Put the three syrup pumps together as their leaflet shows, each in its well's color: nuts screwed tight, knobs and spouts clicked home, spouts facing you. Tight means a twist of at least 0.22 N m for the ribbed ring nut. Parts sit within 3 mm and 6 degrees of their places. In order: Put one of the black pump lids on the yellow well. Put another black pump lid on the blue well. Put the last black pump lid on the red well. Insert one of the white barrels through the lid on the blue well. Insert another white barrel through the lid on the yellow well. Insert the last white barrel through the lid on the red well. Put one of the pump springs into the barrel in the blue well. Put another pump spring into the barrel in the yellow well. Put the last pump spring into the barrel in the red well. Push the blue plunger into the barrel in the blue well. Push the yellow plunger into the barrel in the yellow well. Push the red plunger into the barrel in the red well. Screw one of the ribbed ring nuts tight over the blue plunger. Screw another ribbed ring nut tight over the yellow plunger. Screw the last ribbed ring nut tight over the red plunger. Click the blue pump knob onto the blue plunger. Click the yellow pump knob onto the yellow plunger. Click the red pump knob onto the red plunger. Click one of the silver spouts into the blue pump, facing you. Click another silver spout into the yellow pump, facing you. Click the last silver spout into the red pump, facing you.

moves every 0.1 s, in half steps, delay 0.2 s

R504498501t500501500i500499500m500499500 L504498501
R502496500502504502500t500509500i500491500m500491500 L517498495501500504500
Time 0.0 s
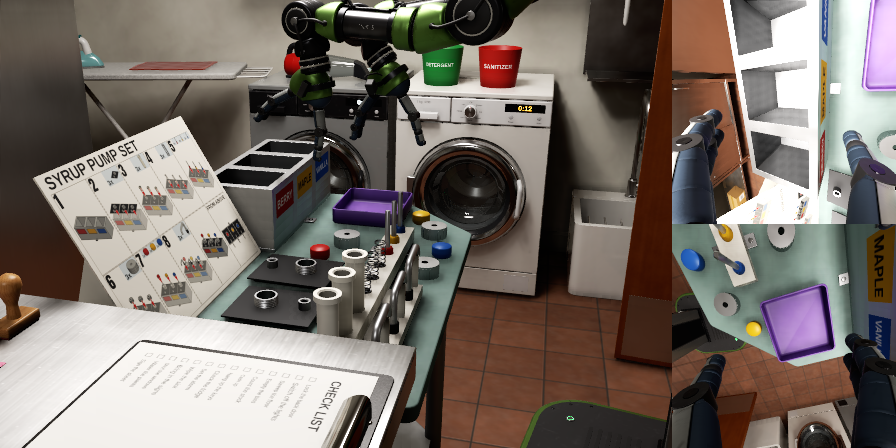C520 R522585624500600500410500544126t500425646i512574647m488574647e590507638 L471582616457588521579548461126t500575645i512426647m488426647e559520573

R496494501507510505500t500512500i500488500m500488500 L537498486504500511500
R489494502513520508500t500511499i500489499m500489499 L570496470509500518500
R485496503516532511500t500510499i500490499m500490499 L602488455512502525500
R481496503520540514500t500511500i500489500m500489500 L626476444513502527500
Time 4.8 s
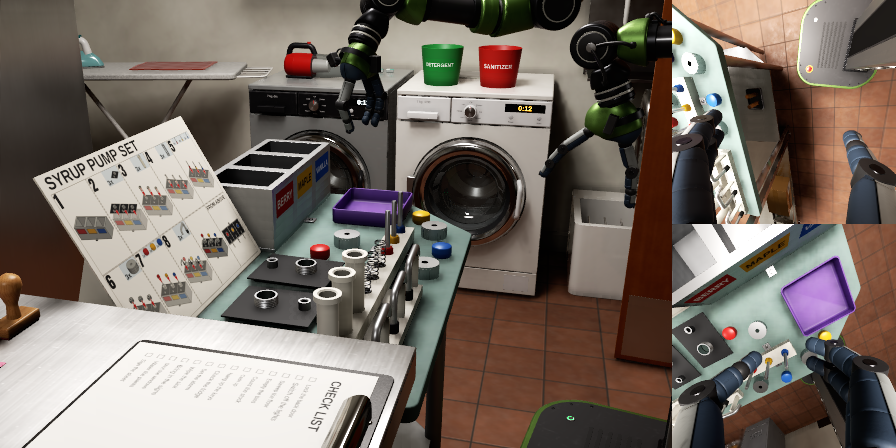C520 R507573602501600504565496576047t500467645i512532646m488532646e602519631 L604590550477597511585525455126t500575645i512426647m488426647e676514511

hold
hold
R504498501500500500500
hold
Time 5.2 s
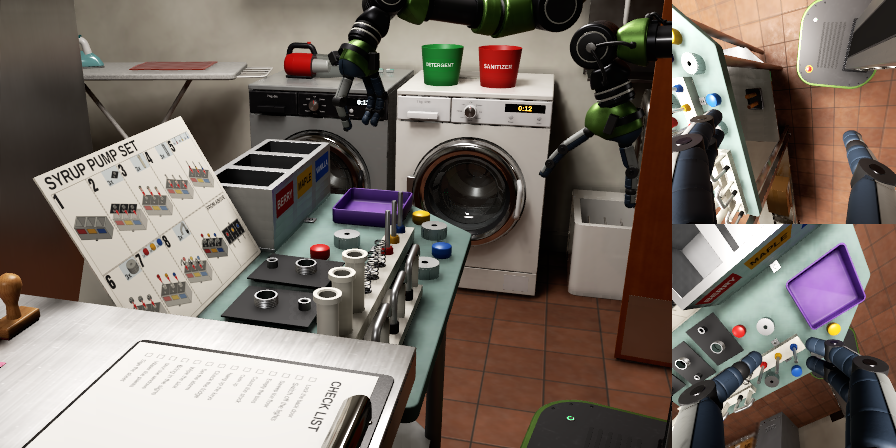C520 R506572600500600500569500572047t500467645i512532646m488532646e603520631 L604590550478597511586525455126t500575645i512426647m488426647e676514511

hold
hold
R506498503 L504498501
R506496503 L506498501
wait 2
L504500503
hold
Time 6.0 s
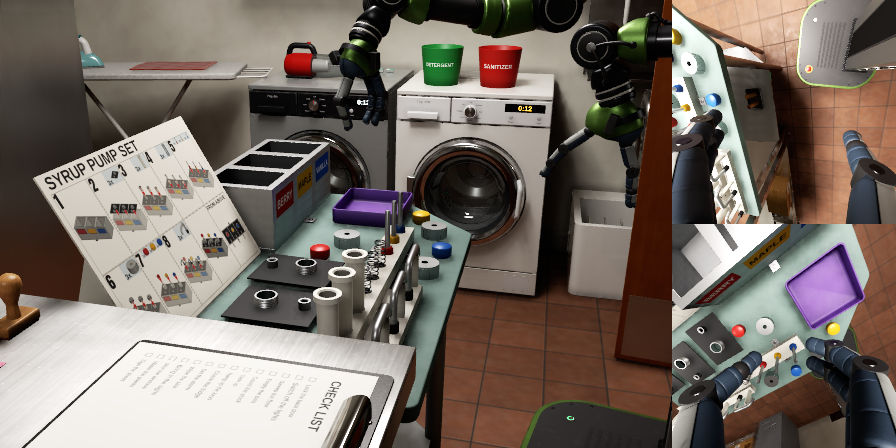C520 R507572600500600500569500572047t500467645i512532646m488532646e603520631 L605590550478597511586525455126t500575645i512426647m488426647e676514511

hold
hold
B500502501
B502507502
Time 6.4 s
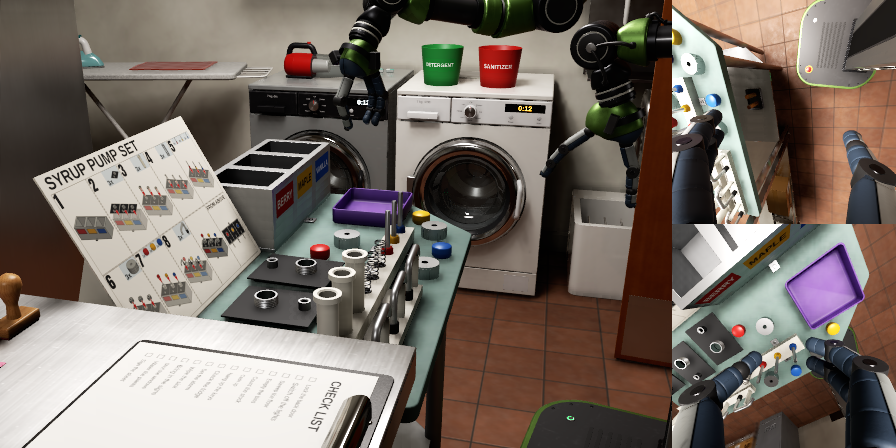C520 R507572600500600500569500572047t500467645i512532646m488532646e603520631 L605590550478597511586525455126t500575645i512426647m488426647e675514510

B504516505
R500500498 B506525508
B507533511
B508540513
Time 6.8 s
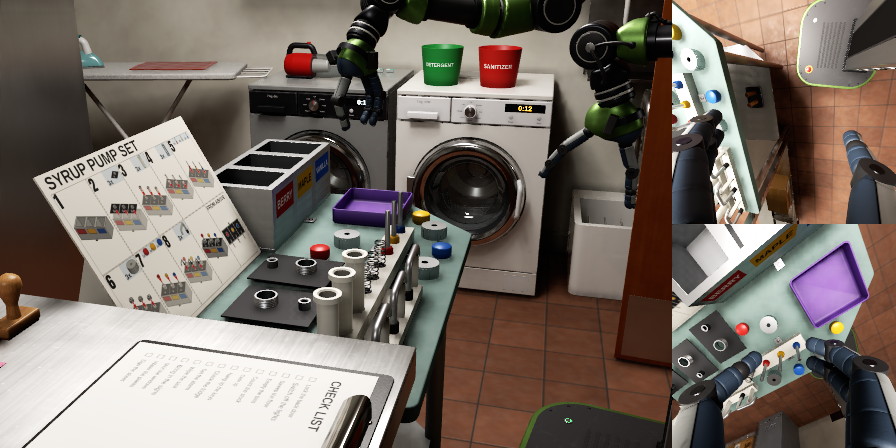C520 R504571596500600499569501573047t500467645i512532646m488532646e601520628 L603589547477597511586525455126t500575645i512426647m488426647e674514507

B509546515
B511552517
B512556519
B512560520
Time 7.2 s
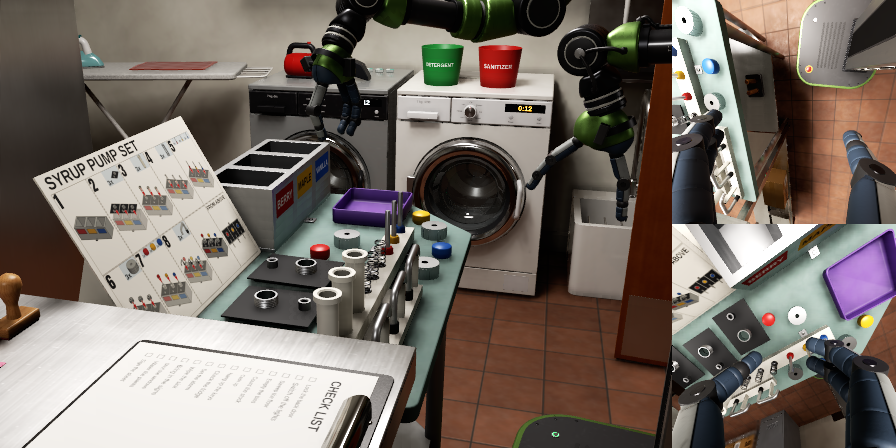C520 R493572575500600500566500575047t500467645i512532646m488532646e590520613 L593590530477597510588525459126t500575645i512426647m488426647e667514495

B512562521
B513564521
B513564521
B513563520
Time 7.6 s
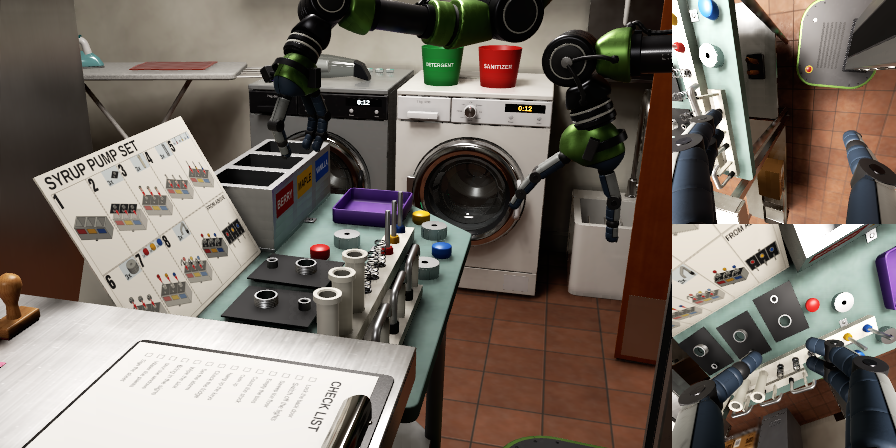C520 R478572545500600500561500579047t500467645i512532646m488532646e573520589 L580590506476597509590525464126t500575645i512426647m488426647e657514476

B513560520
B512556519
B511552517
B510547515
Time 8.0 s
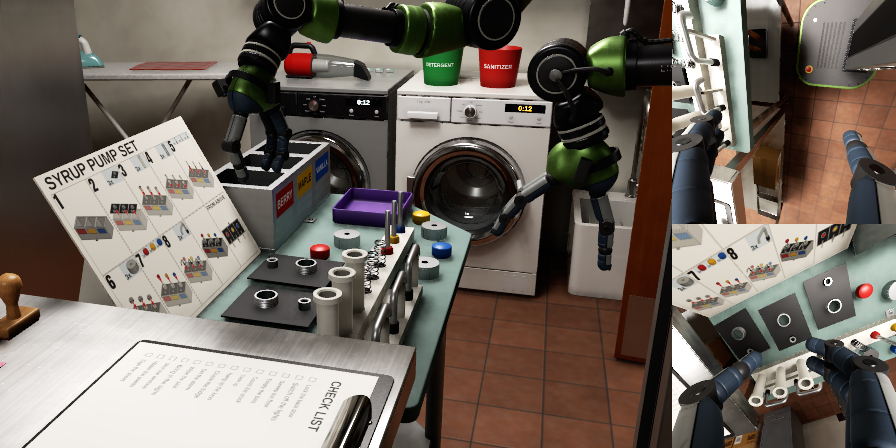C520 R464572512500600500556500583047t500467645i512532646m488532646e556520562 L569590480476597508592525470126t500575645i512426647m488426647e647514454

B508540513
B507533511
B505525509
B504517506
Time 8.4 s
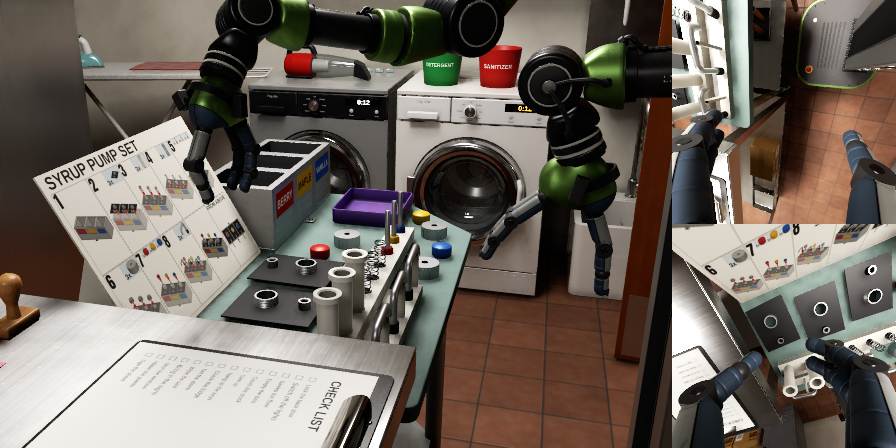C520 R456572489500600500553500585047t500467645i512532646m488532646e545521541 L562590461476597507593525474126t500575645i512426647m488426647e640514437

B502508503
hold
hold
hold
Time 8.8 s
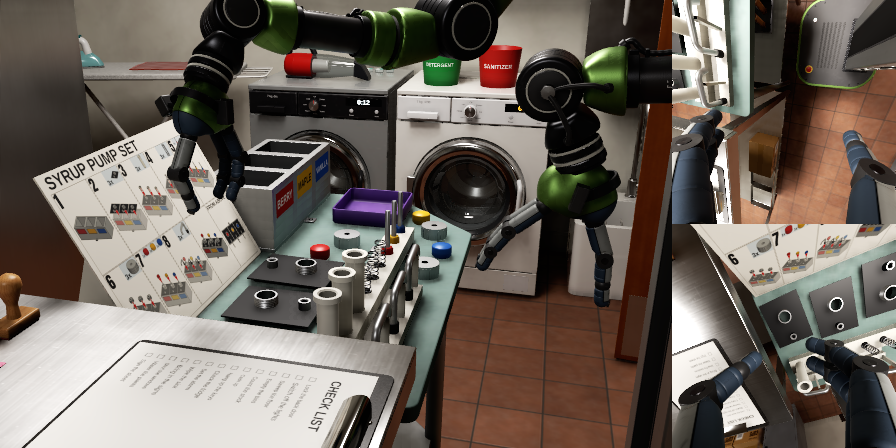C520 R453572481500600500551500586047t500467645i512532646m488532646e541521533 L560590454476597506594525475126t500575645i512426647m488426647e638514430

hold
hold
hold
hold
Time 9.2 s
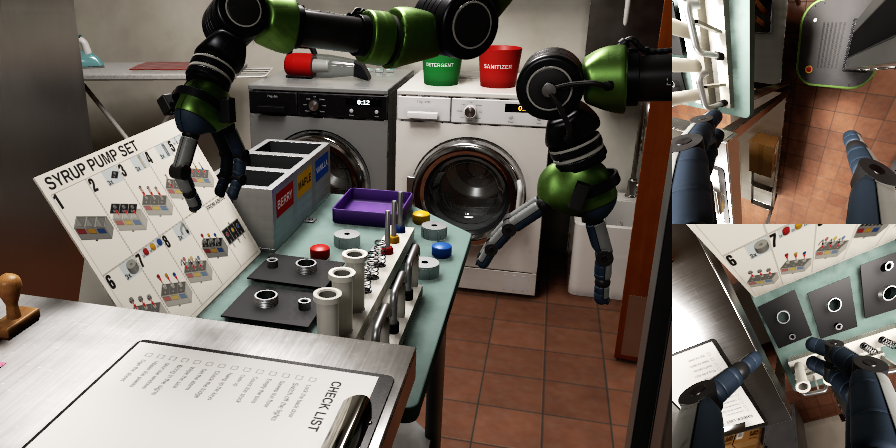C520 R453572482500600500552500586047t500467645i512532646m488532646e541520533 L560590455475597506593525475126t500575645i512426647m488426647e638514431

hold
L504498503
hold
hold
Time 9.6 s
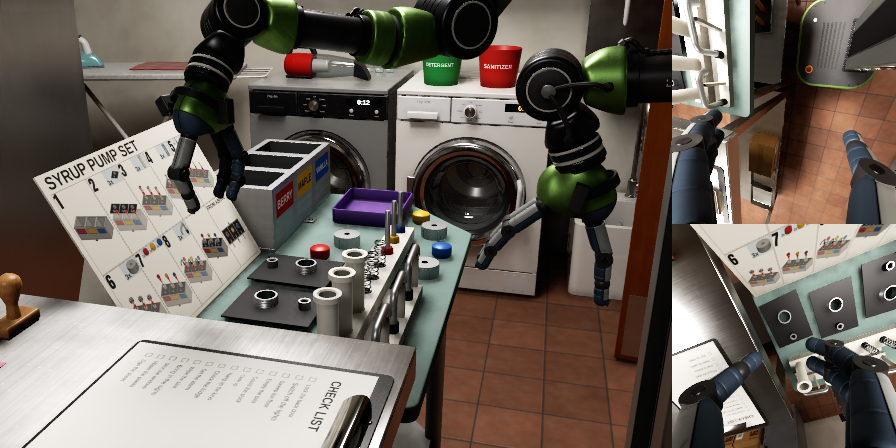C520 R453572482500600500551500586047t500467645i512532646m488532646e541520533 L560590455476597506594525475126t500575645i512426647m488426647e638514431

hold
hold
R502500500 L502500500
R504508503e500510500 L502508502e500510500
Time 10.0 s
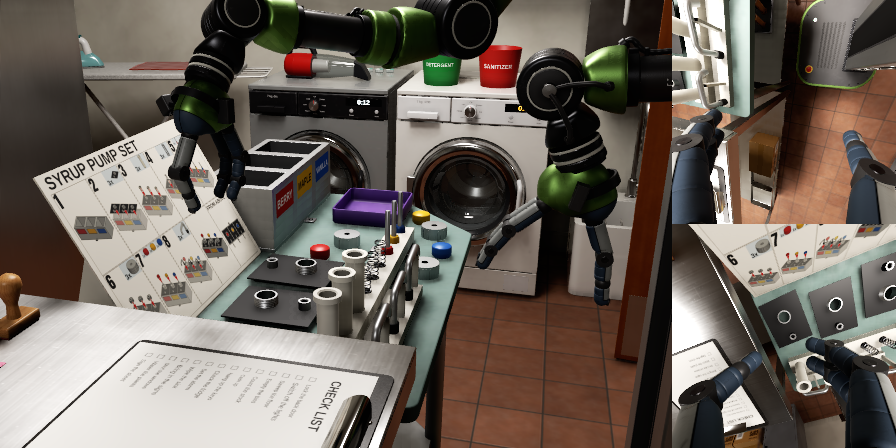C520 R453572482500600500552500586047t500467645i512532646m488532646e541520533 L560590455476597506594525475126t500575645i512426647m488426647e638514431

R504522503e500524500 L504522503e500524500
R504540503e500542500 L504540503e498540498
R502556502e500552500 L502558502e498552500
R502564502e500556500 L502566500e498558500
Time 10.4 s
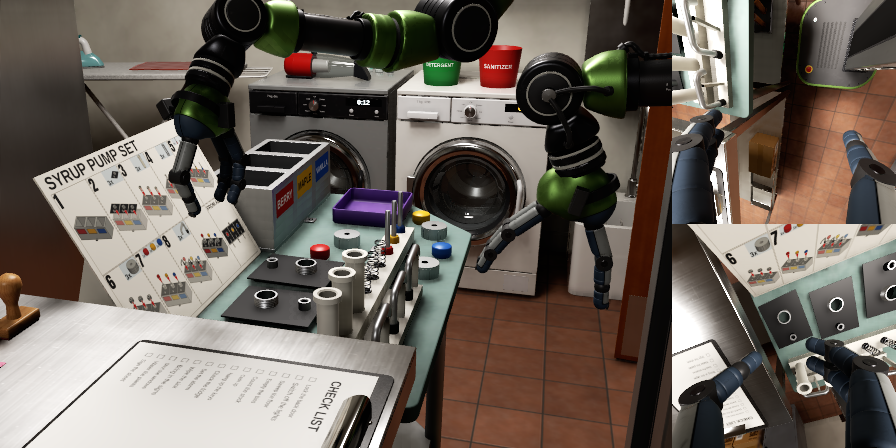C520 R453574482500600500551500586047t500467645i512532646m488532646e541521533 L560592455476597506594525475126t500575645i512426647m488426647e638515432

R502562500e500558500 L502564500e498558500
R502562500e500558500 L502562500e500558500
R504558501e500558500 L502558502e500558500
R504556503e500558500 L504556503e500558500
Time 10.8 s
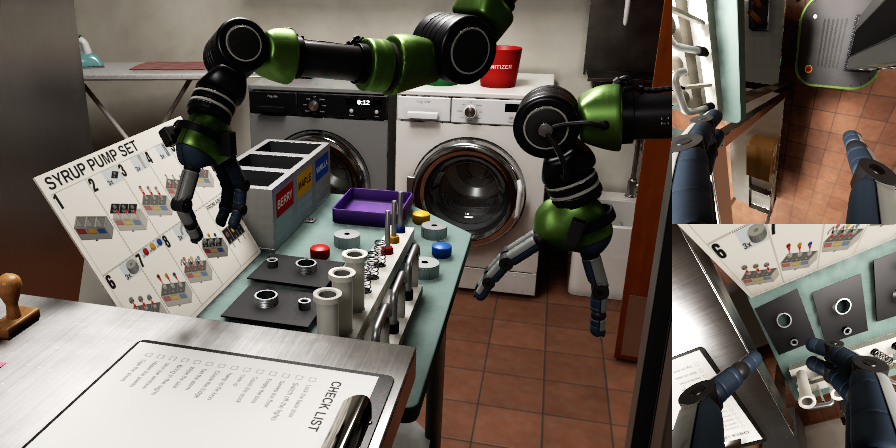C520 R453583482500600500552500586047t500467645i512532646m488532646e541530533 L560601455476597506593525475126t500575645i512426647m488426647e638524431

R504556503e500558500 L504556503e500558500
R502556502e500558500 L504556501e500558500
R502554502e500558500 L502556500e500558500
R502554500e500558500 L502556500e500558500
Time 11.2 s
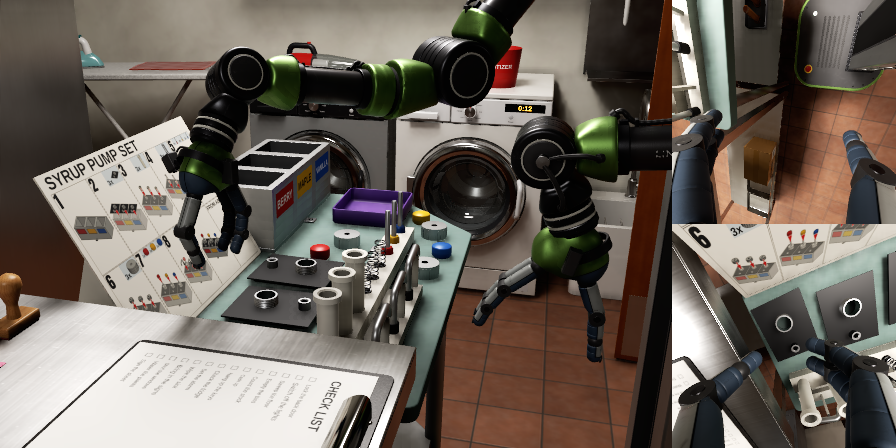C520 R453593482500600500551500586047t500467645i512532646m488532646e541539533 L560611455476597506594525475126t500575645i512426647m488426647e638533431

R502546500e500558500 L502548502e502556500
R502534500e500550500 L502536502e502548500
hold
R504506503
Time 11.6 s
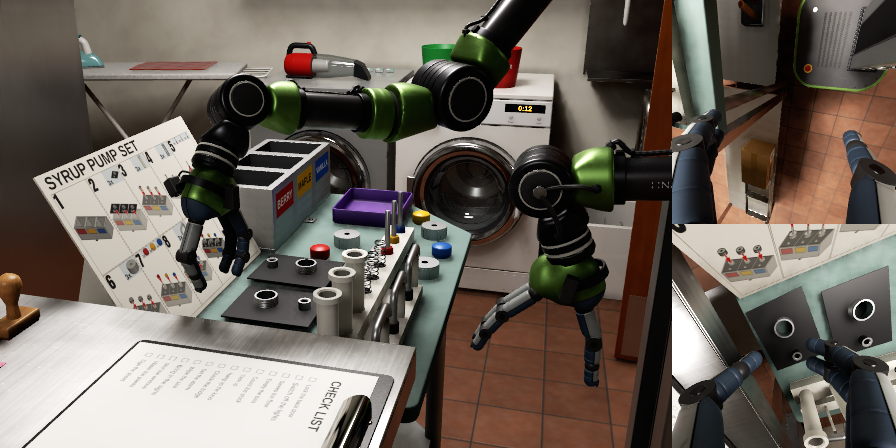C520 R453601482500600500552500586047t500467645i512532646m488532646e541548533 L560619455476597506594525475126t500575645i512426647m488426647e638542431

hold
hold
hold
hold
R498518502
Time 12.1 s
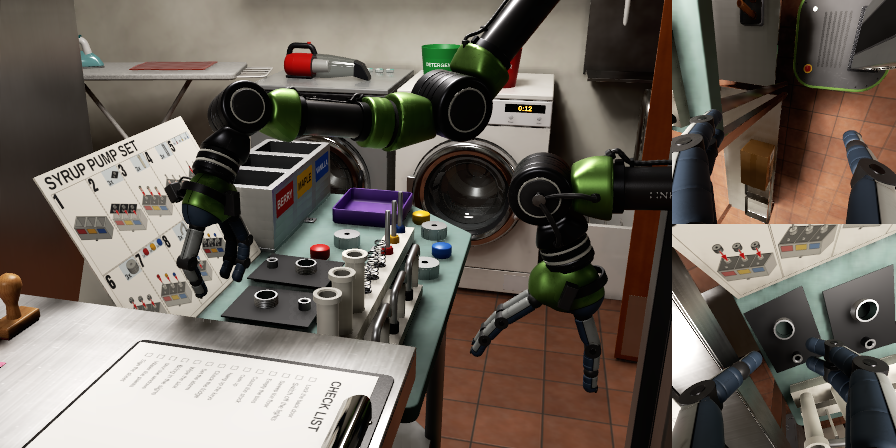C520 R453603482500600500551500586047t500467645i512532646m488532646e541552533 L560621455476597506593525475126t500575645i512426647m488426647e638545431

R495538503
R495562503
R497580504
R500590502
R502590502
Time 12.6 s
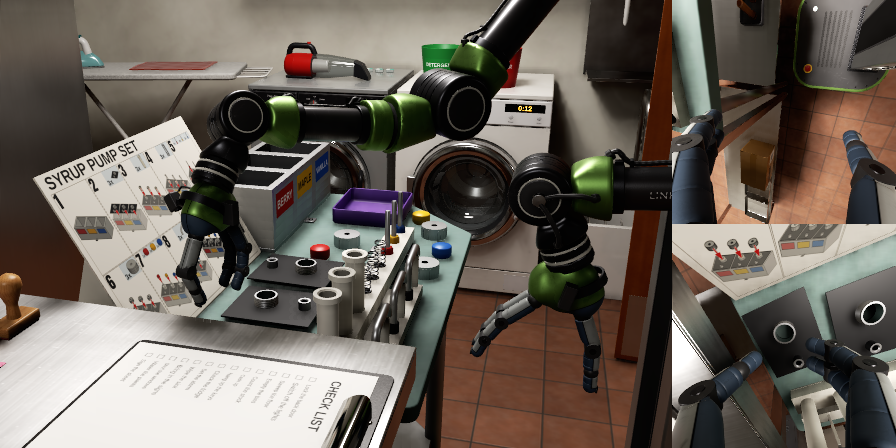C520 R453607482500600500551500586047t500467645i512532646m488532646e540551533 L560621455476597506593525475126t500575645i512426647m488426647e638545431

R502576500500502502500
R504558503t500504500i500496500m500496500
R504536501t500505500
Rt500505500i500496500m500496500
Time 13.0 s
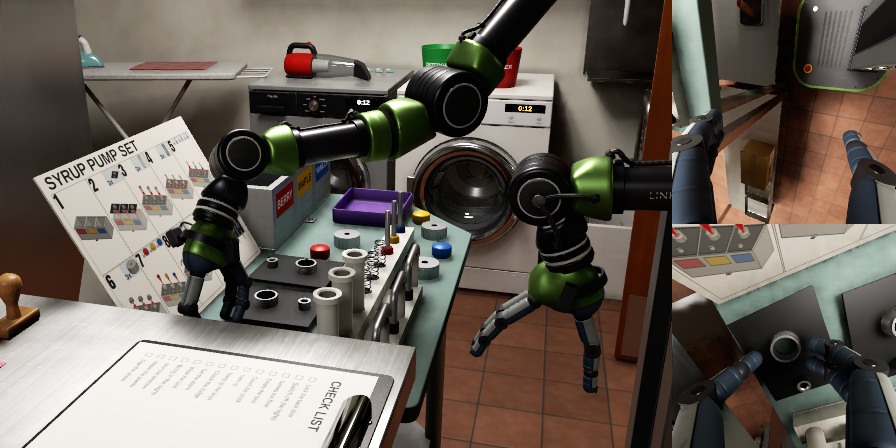C520 R452621482500600500552500586047t500467645i512532646m488532646e538550532 L560621455476597506593525475126t500575645i512426647m488426647e638545431

R502506500t500505500i500496500m500496500
Rt500505500i500496500m500496500
Ri500496500m500496500
Rt500507498i500495499m500495499
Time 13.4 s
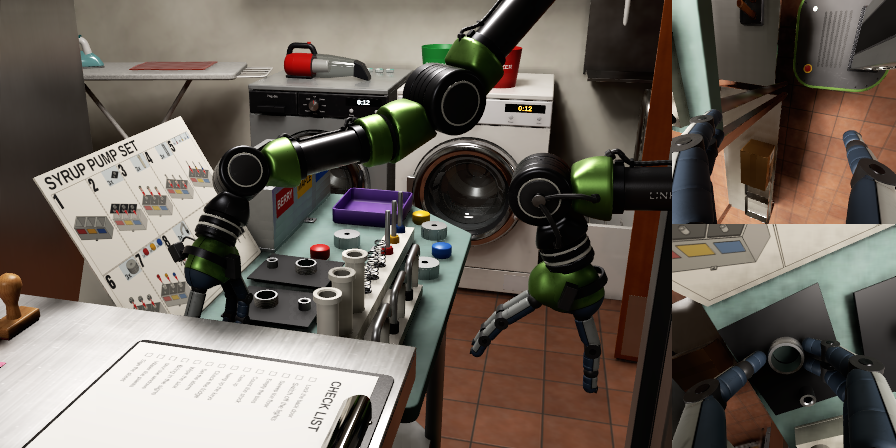C520 R452625482500600500552500585038t500472645i512527646m488527646e538549532 L560621455476597506593525475126t500575645i512426647m488426647e638545431

Rt500525490i500481494m500481494
Rt500538478i500469487m500469487
R502498502
R503480505t500535481m500471488
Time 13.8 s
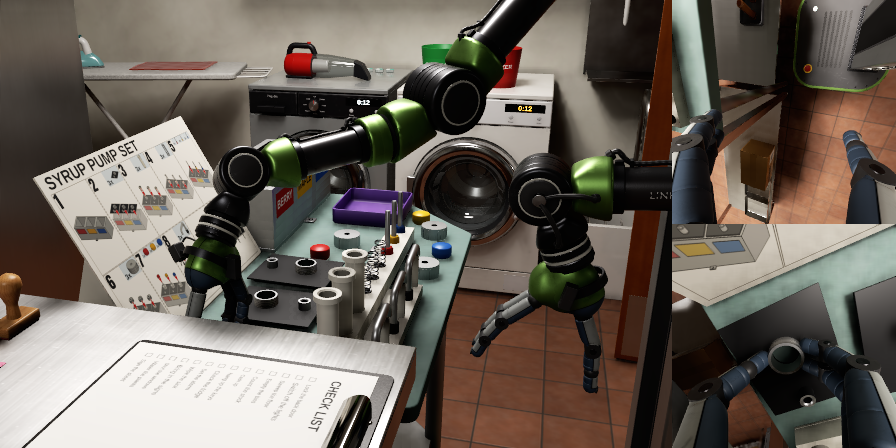C520 R452626482500600500552500585030t500477644i512525646m488524646e538549532 L560621455476597506593525475126t500575645i512426647m488426647e638545431

R504456511t500533483m500471489
R508426532498504500500i500470488
R514408557500508500500
R521404587500510500500
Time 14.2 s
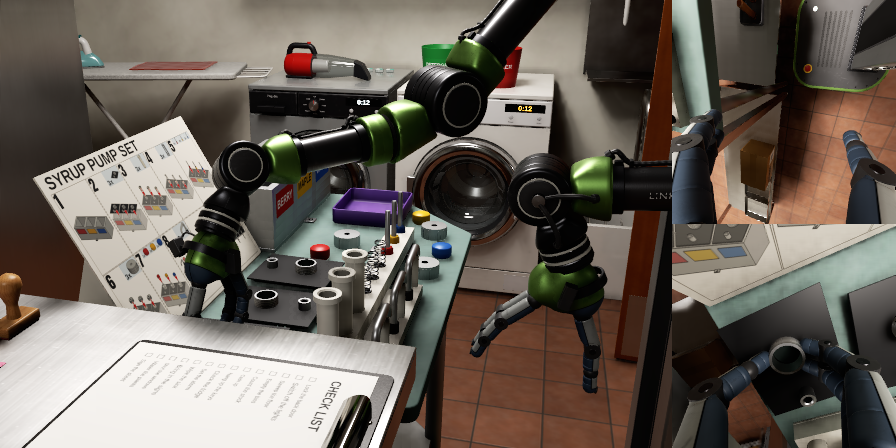C520 R452622483500600500552500585029t500478643i512525646m488524646e539550532 L560621455476597506594525475126t500575645i512426647m488426647e638545431

R527410611500512500500t500532484
R530422627500512500500
R530432638500512498500t500531485i500471489m500472489
R529440642500510498500
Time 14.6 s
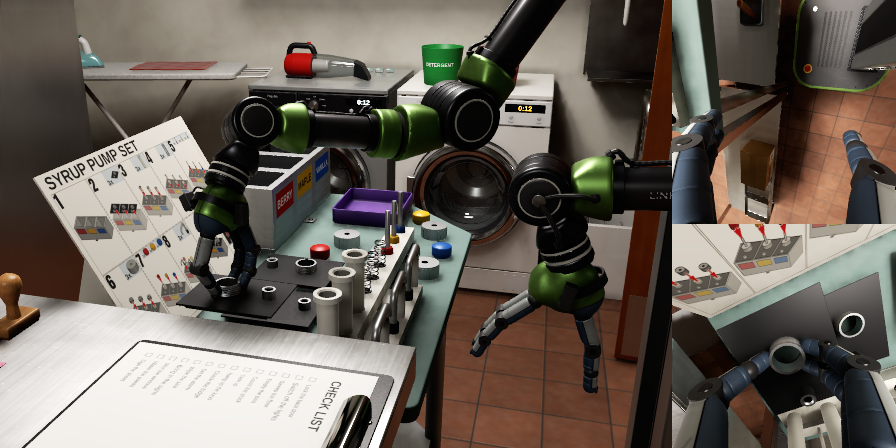C520 R455608495499600500557501582029t500478643i512525646m488524646e545557539 L560621455476597506593525475126t500575645i512426647m488426647e638545431

R529444643500508498500
R526450645
R526452647502504500500t500530485
R522454648
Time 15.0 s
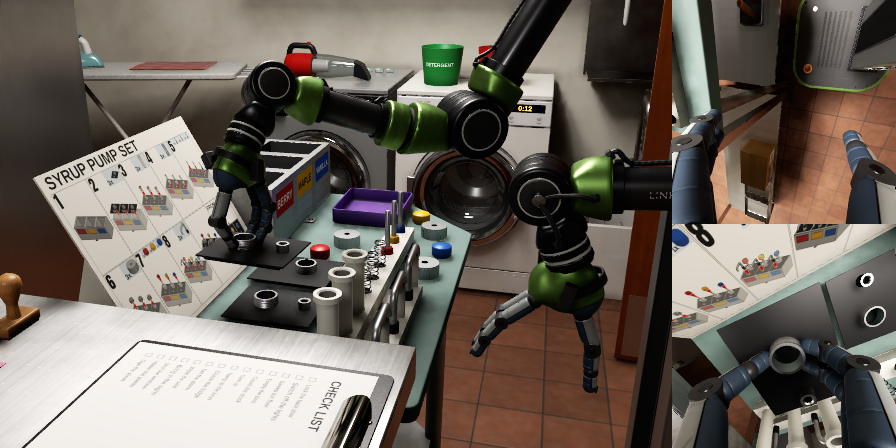C520 R459599517500600499561501579029t500478643i512525646m488524646e552563548 L560621455476597506594525475126t500575645i512426647m488426647e638545431

R520456648502498500500
R514456649500496498500
R512458648500494498500
R505460649500492498500
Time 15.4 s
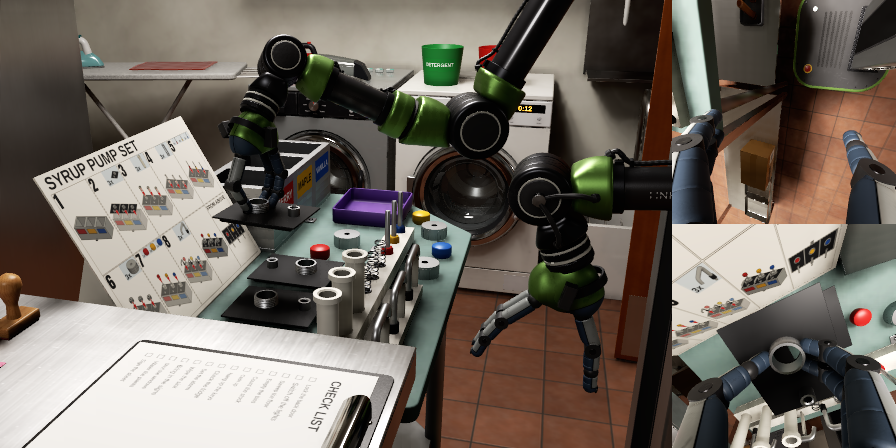C520 R462592540499600500561501579029t500478643i512525646m488524646e555565556 L560621455476597506593525475126t500575645i512426647m488426647e638545431

R501464651500492500500
R495468650500492500500
R493472651502492500500
R489476650502492500500
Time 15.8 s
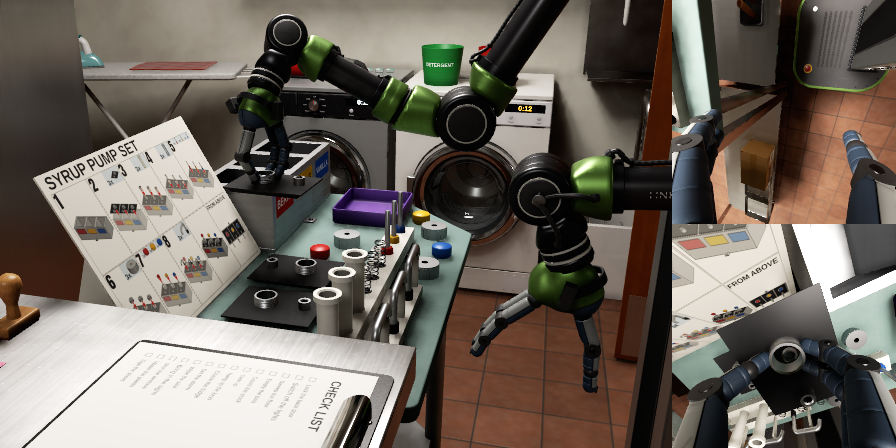C520 R462586563500600499558501581029t500478643i512525646m488524646e552564565 L560621455476597506593525475126t500575645i512426647m488426647e638545431

R487480652
R485484652500496500500
R485490652
R483496651
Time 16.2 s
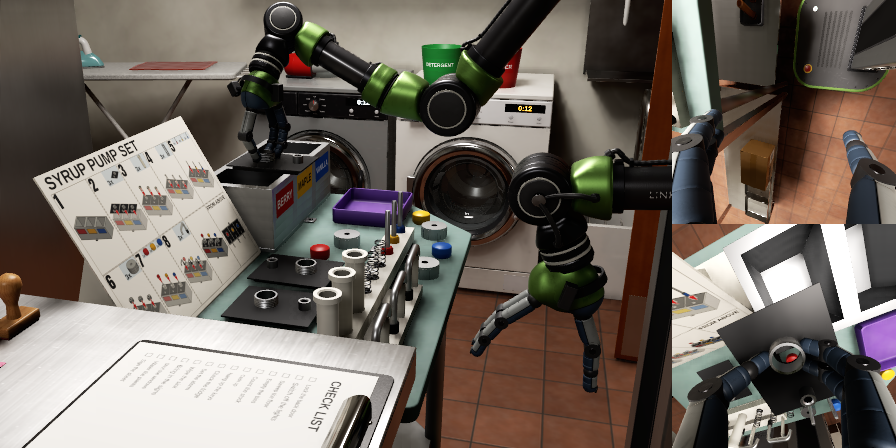C520 R460583586500600500555500583029t500478643i512525646m488524646e547559575 L560621455476597506593525475126t500575645i512426647m488426647e638545431

R483504651
R481514649502502500500
R483524639502504500500
R487532614502506500500
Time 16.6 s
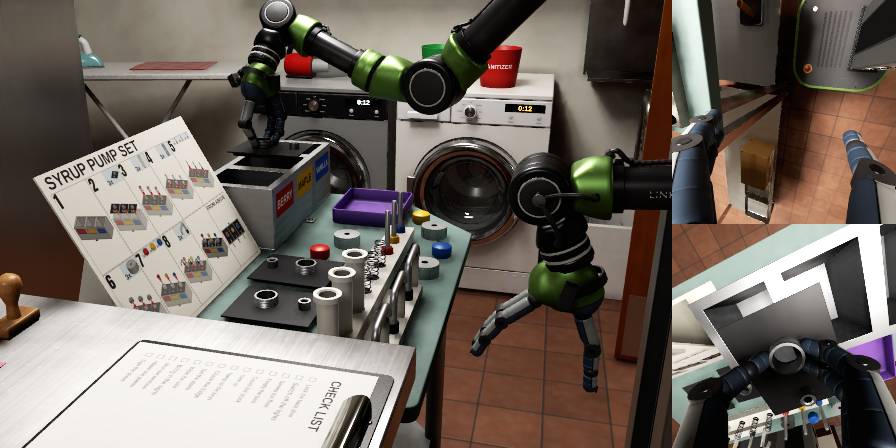C520 R457583610500600499555501584029t500478643i512525646m488524646e542552586 L560621455475597506593525475126t500575645i512426647m488426647e638545431

R494534580
R498526546
hold
R501504506
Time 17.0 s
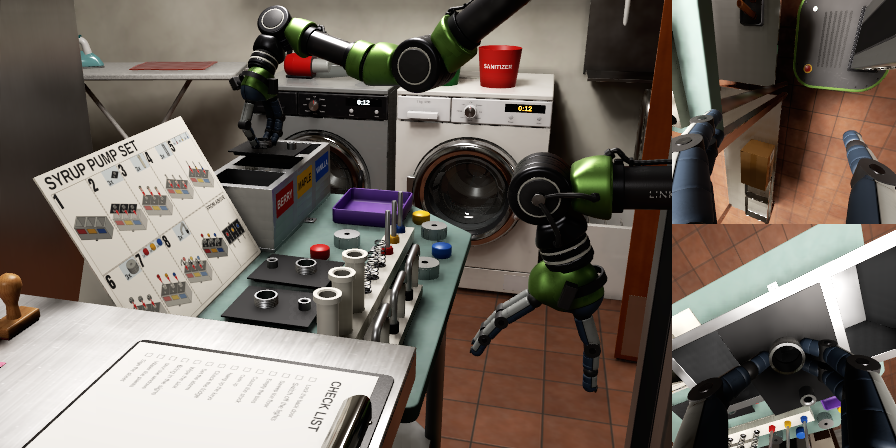C520 R455588627500600499557500582029t500478643i512525646m488524646e538544596 L560621455476597506593525475126t500575645i512426647m488426647e638545431

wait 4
Rt500530486i500471488
R501496496
R499496494
hold
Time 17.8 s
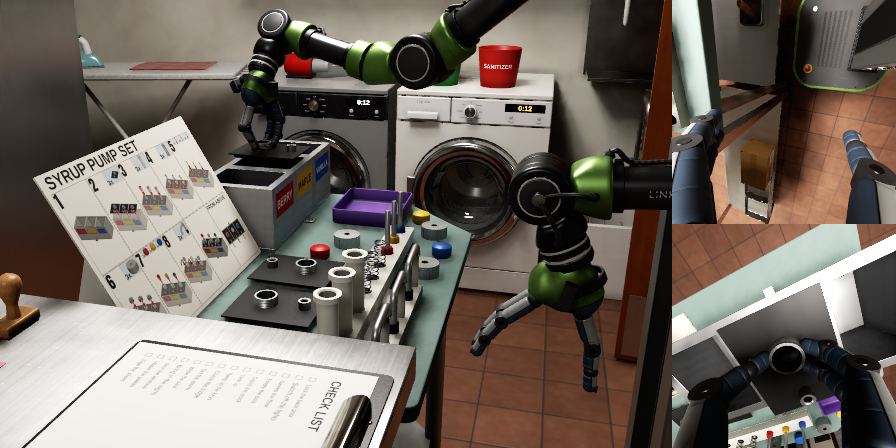C520 R454590629500600500557500582029t500478644i512525646m488524646e537543598 L560621455476597506593525475126t500575645i512426647m488426647e638545431

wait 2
Rt500529487
hold
R502498498
R499504496502500498500
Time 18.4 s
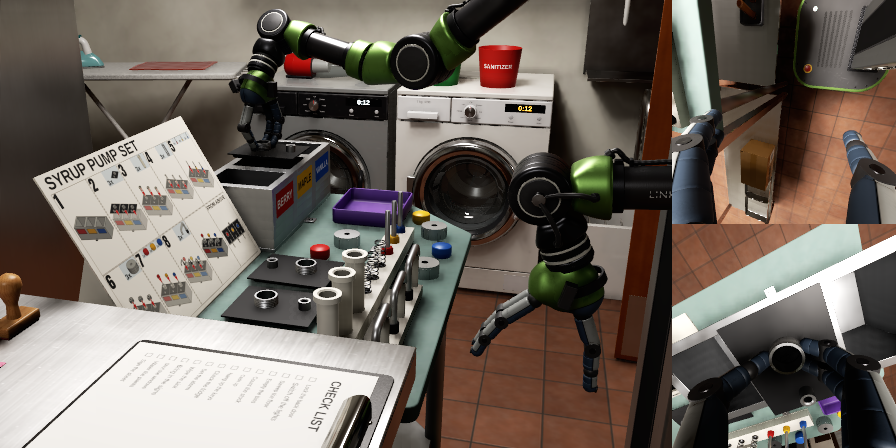C520 R454590629500600500557500582029t500478644i512525646m488524646e537542597 L560621455476597506593525475126t500575645i512426647m488426647e638545431

R497510493505498497500
R495516493t500529487i500473489m500474489
R497520495503498496500
R500524498
R502524498t500523491i500478492m500479492
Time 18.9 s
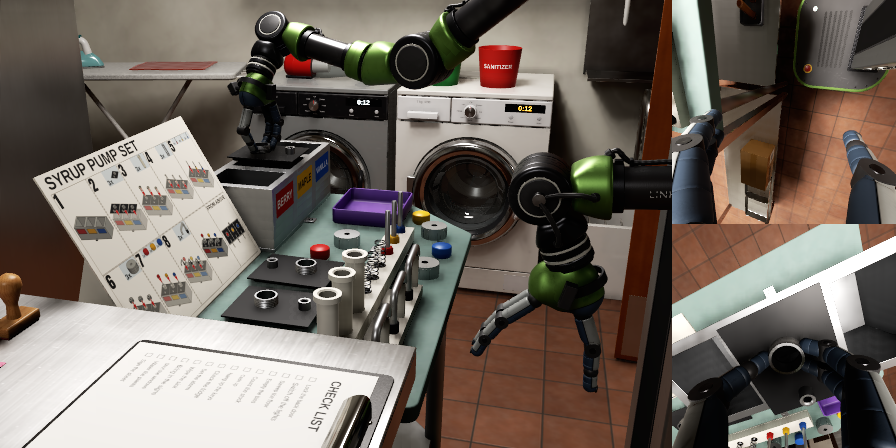C520 R454591628501600502556498583029t500478644i512525646m488524646e536542597 L560621455475597506593525475126t500575645i512426647m488426647e638545431

R502518498t500509498i500491498m500492498
R502508498t500499500i500501500m500501500
Rt500498500i500502500m500502500
Rt500497500i500503500m500502500
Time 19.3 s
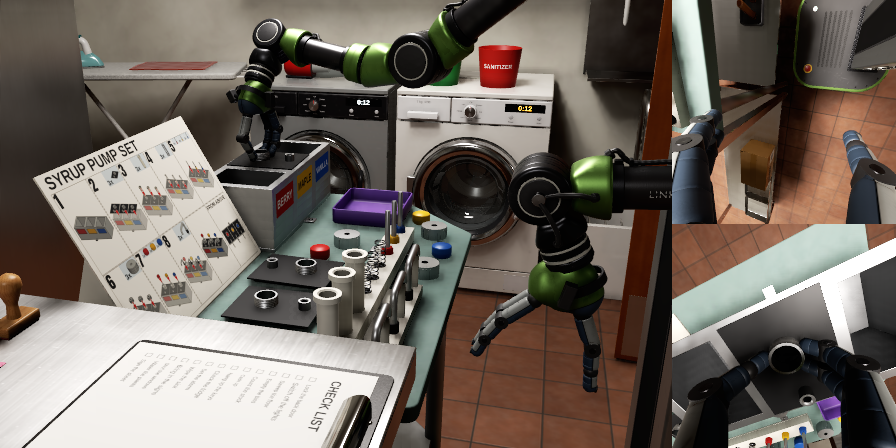C520 R453595628502600502556497583030t500477644i512525646m488524646e536542597 L560621455475597506593525475126t500575645i512426647m488426647e638545431

Rt500496500i500503500m500503500
Ri500503500m500503500
Rt500496501
Rm500501500
R502500498t500496501
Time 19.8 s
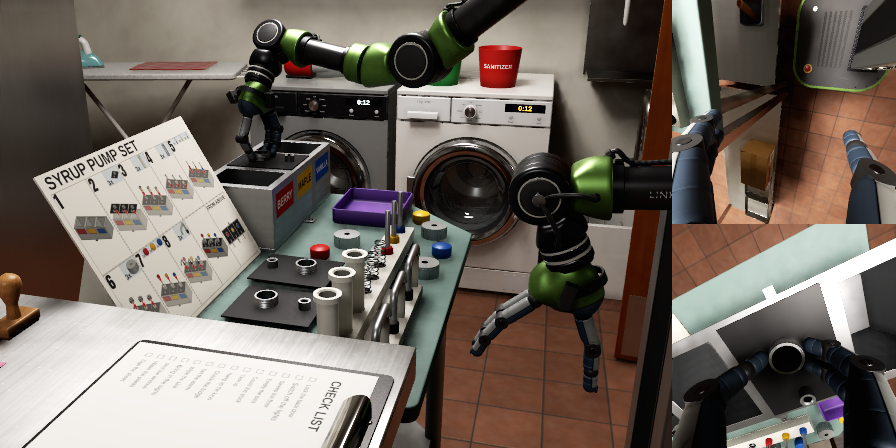C520 R453595628502600502556497583037t500474644i512529646m488529646e536542597 L560621455475597506593525475126t500575645i512426647m488426647e638545431

R503486494i500499500
R506468489
R514454466500498500500t500497500
R525446440500496500500t500498500i500501500
R539456408500494502500
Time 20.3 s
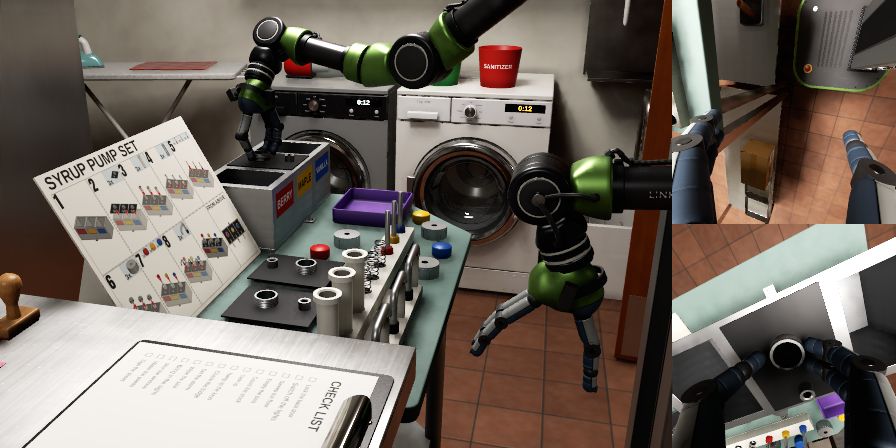C520 R454593627502600502556497583042t500471645i512530646m488530646e536542596 L560621455476597506594525475126t500575645i512426647m488426647e638545431

R549468385500492502500t500498501i500502500m500502500
R556486370498488500500
R559500364498486500500
R560512362498482500500t500499500
